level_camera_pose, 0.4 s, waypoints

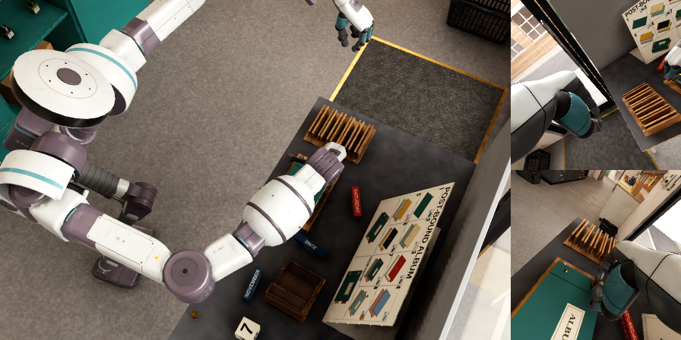R 197 1464 804, -2 100 -1, 51 2 86, 3, tips 23 40 133, 27 73 135, 9 55 90. L 269 1249 1128, -1 100 -1, -87 0 49, 2, tips 21 -41 153, 24 -74 155, 9 -54 92. Base. Camera 2372, -1 87 49, 100 1 0
R549866451498600499551502586003t500500500i500500500m500500500 L567812532499600499413500549002t500500500i500500500m500500500 B500500500

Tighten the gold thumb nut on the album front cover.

R549866450499600499591501541000t502506498i501495499m500500495 Lt500501501
